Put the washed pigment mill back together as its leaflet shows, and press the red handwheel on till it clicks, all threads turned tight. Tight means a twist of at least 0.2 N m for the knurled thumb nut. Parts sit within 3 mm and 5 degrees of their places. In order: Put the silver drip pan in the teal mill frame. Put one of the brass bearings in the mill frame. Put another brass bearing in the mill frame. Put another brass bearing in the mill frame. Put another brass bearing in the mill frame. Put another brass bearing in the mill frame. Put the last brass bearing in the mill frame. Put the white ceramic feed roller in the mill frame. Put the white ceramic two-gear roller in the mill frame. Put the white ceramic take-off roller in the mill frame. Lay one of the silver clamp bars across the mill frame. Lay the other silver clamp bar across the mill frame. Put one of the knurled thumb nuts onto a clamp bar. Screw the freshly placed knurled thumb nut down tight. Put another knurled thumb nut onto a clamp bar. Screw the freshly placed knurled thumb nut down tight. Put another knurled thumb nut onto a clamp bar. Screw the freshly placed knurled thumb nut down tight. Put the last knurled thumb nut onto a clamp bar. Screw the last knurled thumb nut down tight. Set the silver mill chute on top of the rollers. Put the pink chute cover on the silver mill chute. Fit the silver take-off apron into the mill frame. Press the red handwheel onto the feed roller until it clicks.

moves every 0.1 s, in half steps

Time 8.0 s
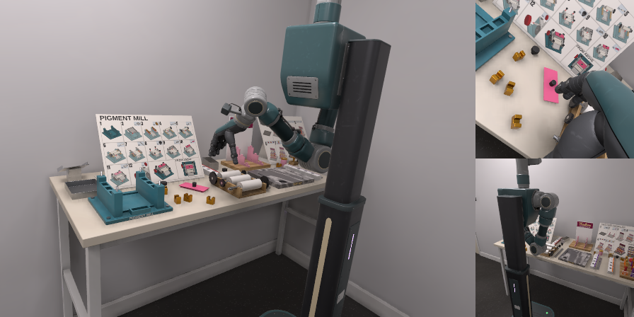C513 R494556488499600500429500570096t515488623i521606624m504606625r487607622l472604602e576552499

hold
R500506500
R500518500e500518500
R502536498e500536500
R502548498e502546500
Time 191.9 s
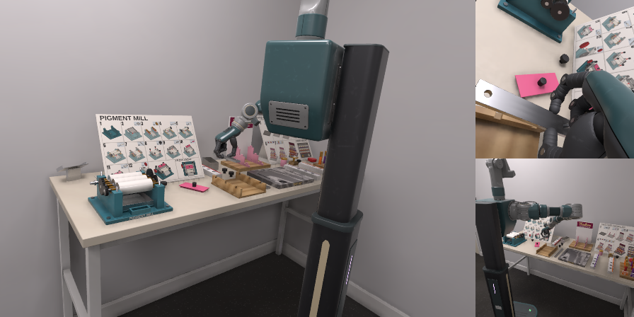C513 R493570543500600500409500459008t519530607i525561608m506545562r490543556l478542551e587488563

R440488439500492500500
R429492428500490500500e409494513
R422496421500490500500e397492511
R421496419500490502500
R421498419500490502500
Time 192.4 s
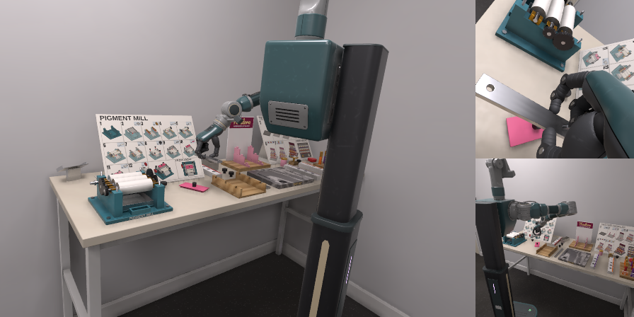C513 R474568525501600500413501452009t521530607i525562608m506545562r490543556l478542551e563487566

R421496419500490502500
R421498419500490500500e391504479
R421498419500490500500e394500473
R419496419500490502500e395506465
R421496419500488502500e402510460
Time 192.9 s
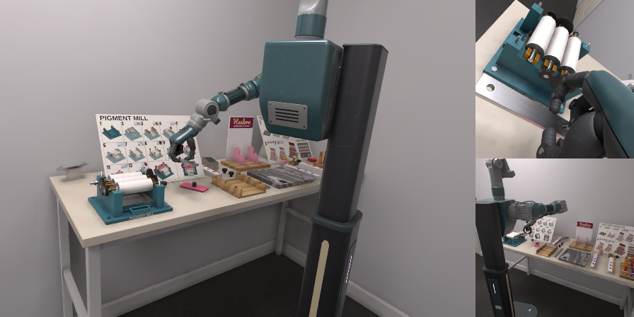C513 R455568507501600500417501444009t521530607i525562608m506545562r490543556l478542551e535488560

R424498421500488502500e408510455
R426500423500490502500
R435506433500492500500
R449510446500494500500
R467514464500496502500
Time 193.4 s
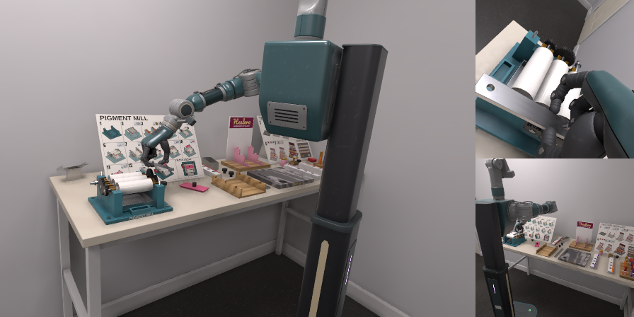C513 R435569487501600500422501437009t521530607i525562608m506545562r490543556l478542551e514492548

R483514478
R493508491
hold
hold
hold
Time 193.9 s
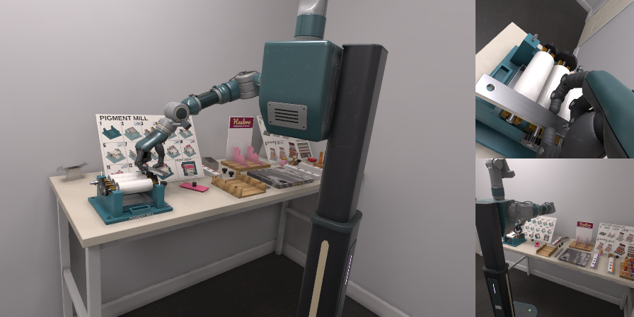C513 R432571485500600500423500436009t521530607i525562608m506545562r490543556l478542551e512494546

R500500500497506508500
R500502502496512517500
R502502504495516521500
R500500500495514521500
R500504498496510515500e517528508
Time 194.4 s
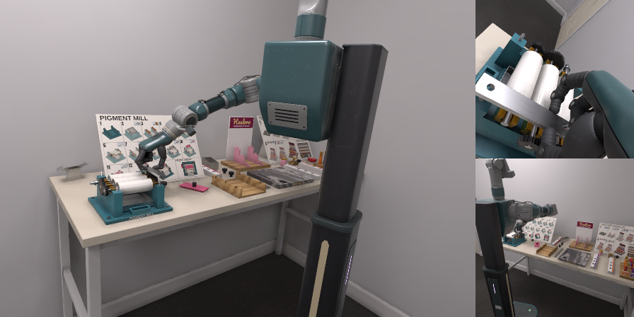C513 R432572486485599497418486445009t521530607i525562608m506545562r490543556l478542551e517498549

R501508496
R500508498
R500508498
R502508498
R501510496
